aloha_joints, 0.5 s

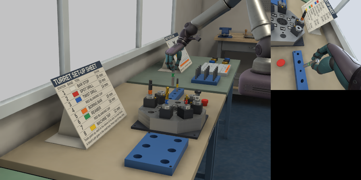R joints 45 41 35 95 21 43 -93, 547 -53 199, 0 0 -100, 50 86 0, 8, tips 15 34 124, 24 57 126, 6 57 126, -10 41 57, -22 41 51. Torso joints 741. Base. Camera -185 1636 590, 48 -83 -27, -86 -50 2
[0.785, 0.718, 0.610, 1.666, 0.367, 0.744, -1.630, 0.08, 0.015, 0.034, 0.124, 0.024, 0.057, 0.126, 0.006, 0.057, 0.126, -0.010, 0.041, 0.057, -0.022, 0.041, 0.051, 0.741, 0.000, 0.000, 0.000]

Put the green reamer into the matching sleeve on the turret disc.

[0.572, 0.540, 0.653, 1.834, 0.456, 0.586, -1.435, 0.00, 0.016, 0.044, 0.121, 0.023, 0.052, 0.124, 0.006, 0.051, 0.123, -0.010, 0.043, 0.056, -0.021, 0.041, 0.051, 0.741, 0.000, 0.000, 0.000]
